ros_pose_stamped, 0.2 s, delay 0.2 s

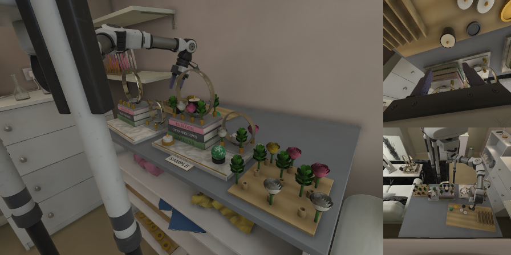R 817 -46 153, -20 37 -91, -68 -72 -14, 72. Base. Camera -133 -405 351, 88 26 -39, 25 -96 -7
pose: {position: {x: 0.8169, y: -0.0461, z: 0.1530}, orientation: {x: -0.912, y: 0.350, z: 0.164, w: 0.138}}
gripper: {position: 0.0721}
base: {forward: 0.0000, left: 0.0000, turn_left: 0.000}

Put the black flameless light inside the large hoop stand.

pose: {position: {x: 0.8370, y: -0.0851, z: 0.0997}, orientation: {x: -0.805, y: 0.520, z: 0.230, w: 0.169}}
base: {forward: 0.0000, left: 0.0001, turn_left: 0.000}
